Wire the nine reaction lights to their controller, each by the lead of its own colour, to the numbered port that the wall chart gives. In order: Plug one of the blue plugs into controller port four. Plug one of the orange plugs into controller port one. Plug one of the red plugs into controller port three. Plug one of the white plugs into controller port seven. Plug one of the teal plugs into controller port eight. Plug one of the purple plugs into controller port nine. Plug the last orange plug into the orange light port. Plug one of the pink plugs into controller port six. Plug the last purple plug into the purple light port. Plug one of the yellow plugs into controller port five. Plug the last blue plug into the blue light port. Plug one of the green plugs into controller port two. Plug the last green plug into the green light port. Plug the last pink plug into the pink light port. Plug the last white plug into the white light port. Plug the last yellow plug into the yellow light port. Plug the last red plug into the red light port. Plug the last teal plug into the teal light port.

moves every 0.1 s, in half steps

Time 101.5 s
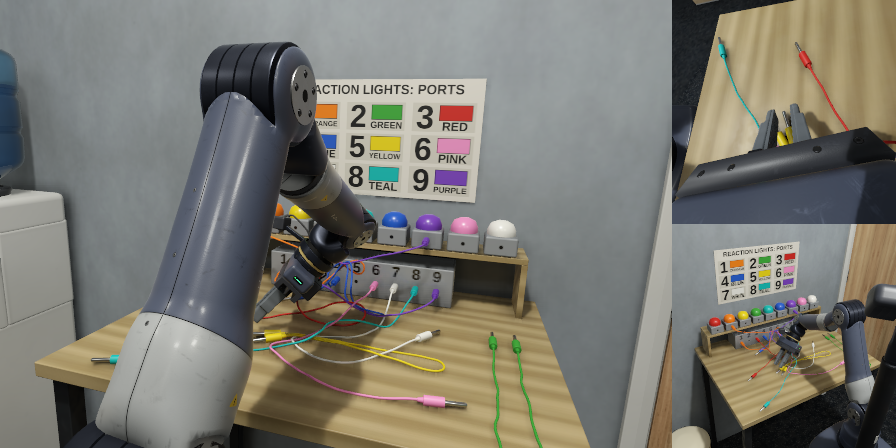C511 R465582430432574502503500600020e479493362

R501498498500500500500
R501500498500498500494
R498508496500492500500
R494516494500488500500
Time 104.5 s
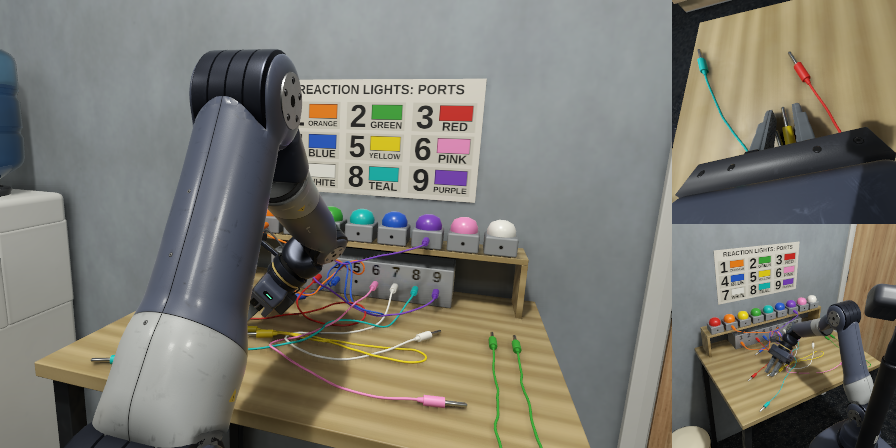C511 R454589433433574506509501600026e475494365

hold
R499492497
R499482497
R511472498
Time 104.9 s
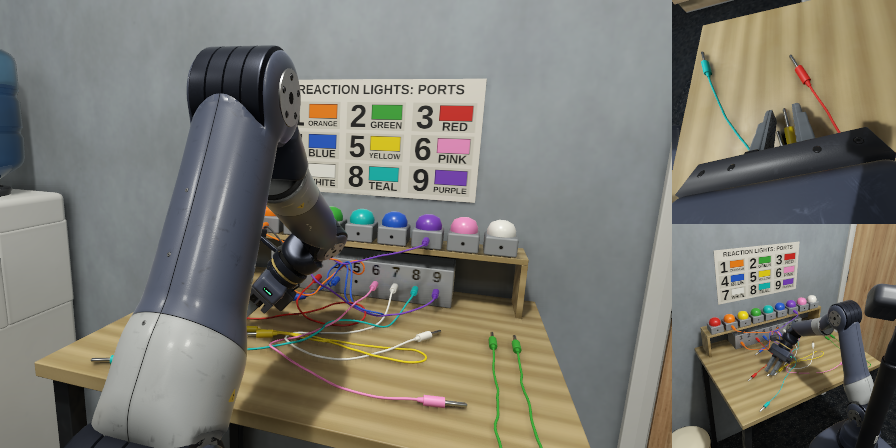C511 R454587433433574506509501600026e475493364

R534466496
R544470496
R537482496
R524494497
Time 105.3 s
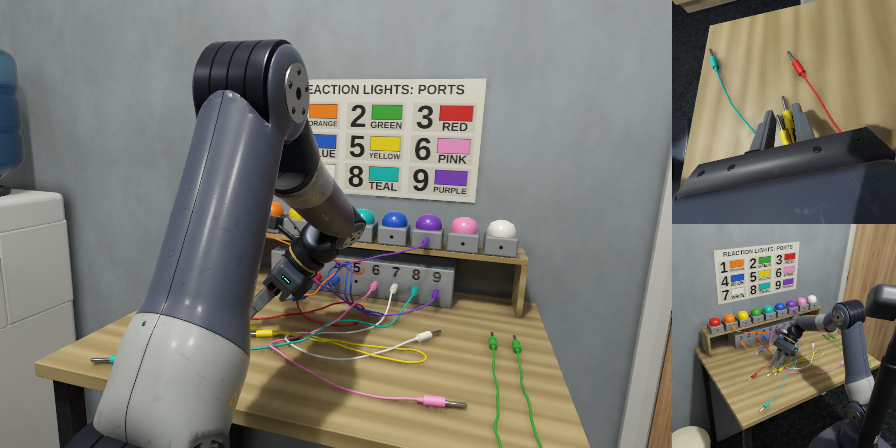C511 R461582433433574506509500600026e477492361

hold
hold
hold
R497508501500502500494
R494518501
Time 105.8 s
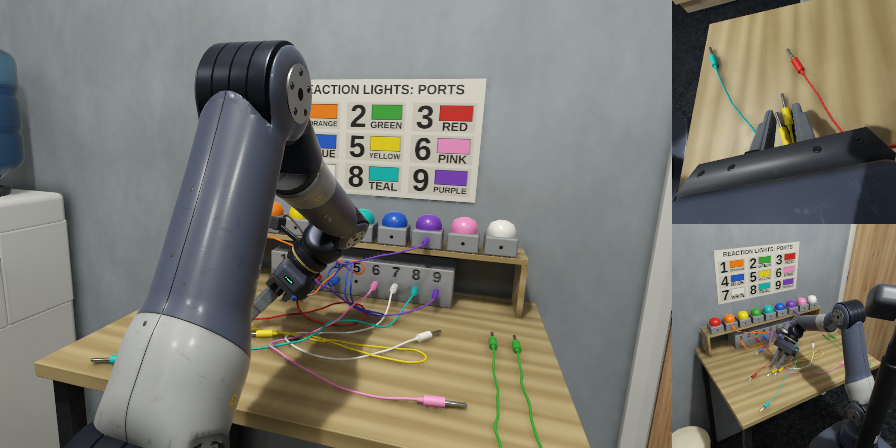C511 R462582433433574506509500600026e478492362

R495524504
R498522506
R501516510
R501510513
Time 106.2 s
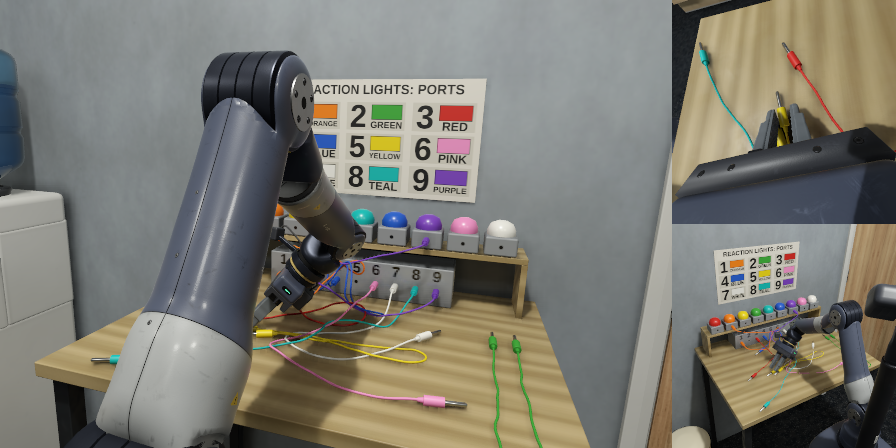C511 R462587434433574506510501599020e478494365

R500510507
R501516503
R501516503
hold
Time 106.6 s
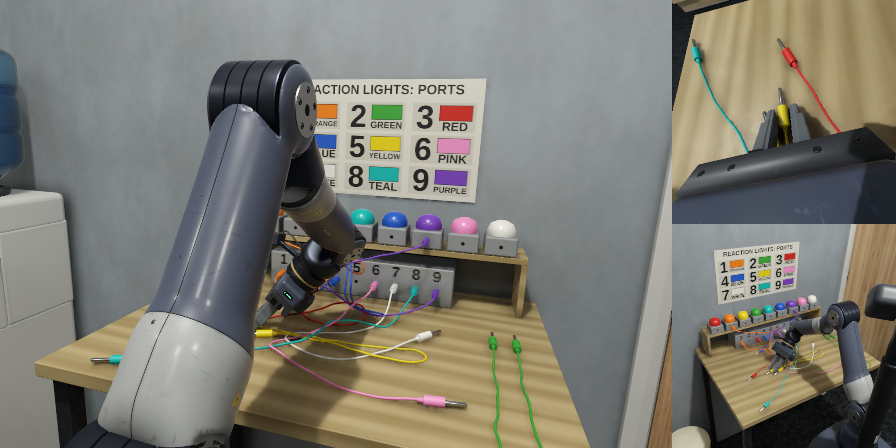C511 R462590435432573506510501600020e479496367

hold
hold
R499498497500500500480
hold
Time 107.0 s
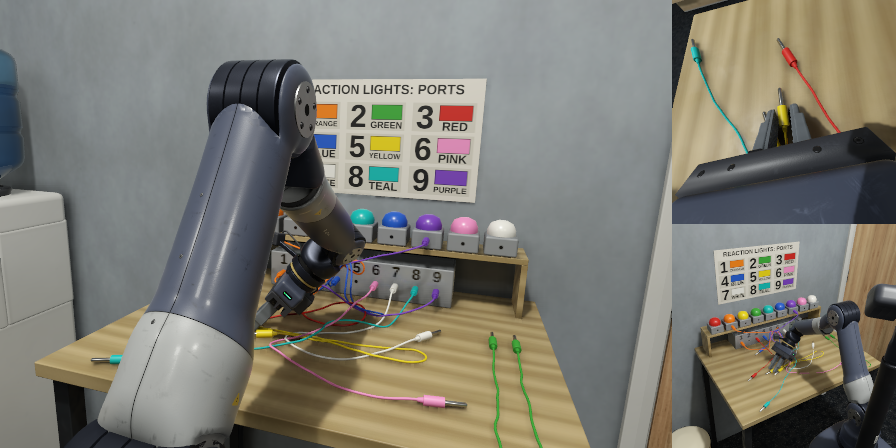C511 R462590435433574506510501599017e479496367

hold
hold
R501496498
R503484499
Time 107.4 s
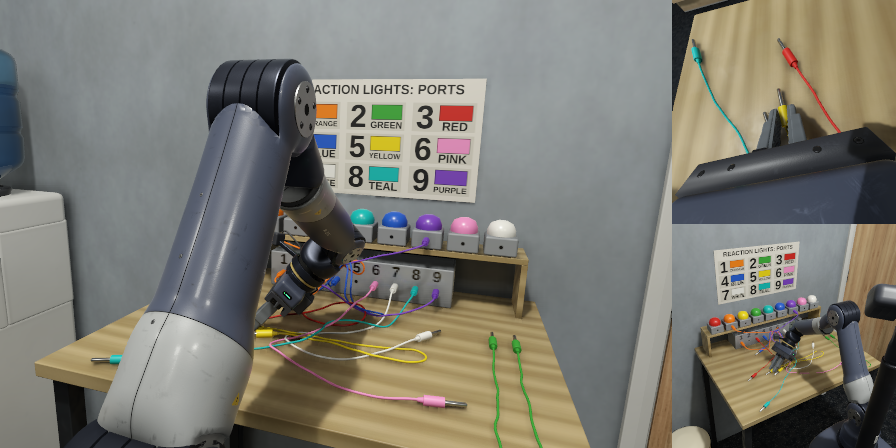C511 R462590435433574506510501599013e479495367

R504470501502502501500
R512460501502514501500
R522460500499526502500
R523470501499540502500
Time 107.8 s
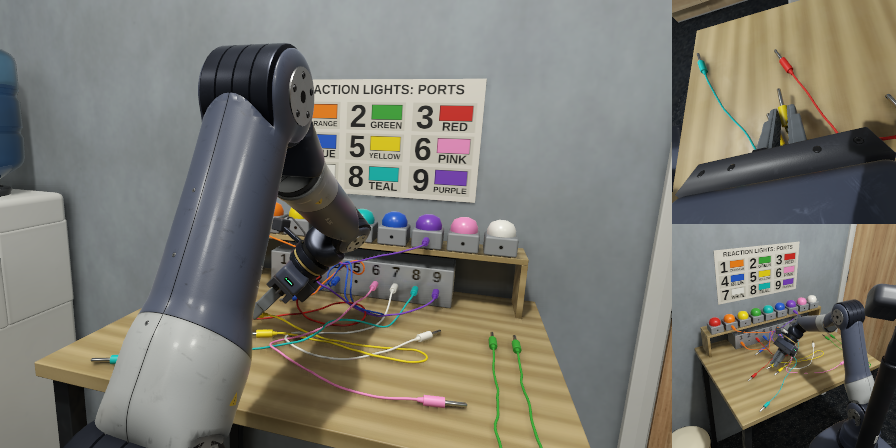C511 R464582436433573513520501598013e478492361

R524480504500554500500
R528484504499560497500
R534484503499560497500
R537484503500560500500
